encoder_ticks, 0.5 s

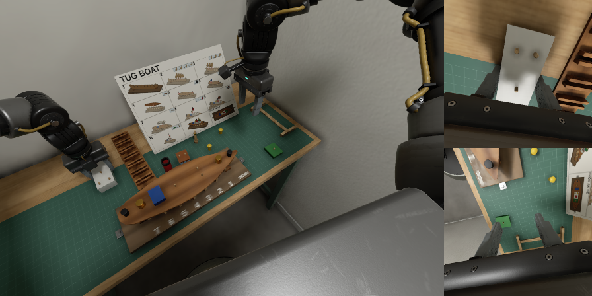R joints 123 30 -125 103 -67 24 -126, 530 -259 218, 0 -1 -100, 96 26 0, 57. L joints 94 27 -119 80 -63 8 -19, 588 268 19, 0 0 -100, 29 -96 1, 56. Torso joints 710. Base. Camera 121 -25 599, 58 -20 -79, -33 -94 0
3450,2384,628,3220,1282,2320,615,57,3114,2353,695,2959,1329,2136,1837,56,710,0,0,2048

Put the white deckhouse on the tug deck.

3450,2385,628,3223,1282,2320,616,57,3159,2359,712,3006,1291,2150,1846,44,710,0,0,2048
